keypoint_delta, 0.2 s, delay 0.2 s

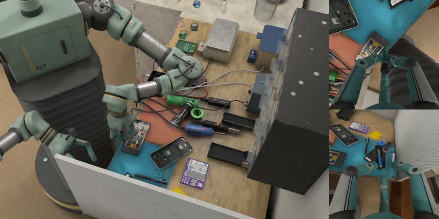R -250 1118 552, 78 50 -38, -51 15 -85, 36, tips 0 -26 146, 23 13 147, -22 12 146. L -144 1153 700, 0 100 0, -65 0 -76, 6, tips 0 14 146, 9 -5 147, -8 -3 146. Base. Camera 1259, 1 82 58, 100 -1 0

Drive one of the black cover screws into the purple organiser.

R500500500502499504498501496t500501500i499500499m500500500 L501502499463500507534501491t501466475i470526469m526521476 B500500500
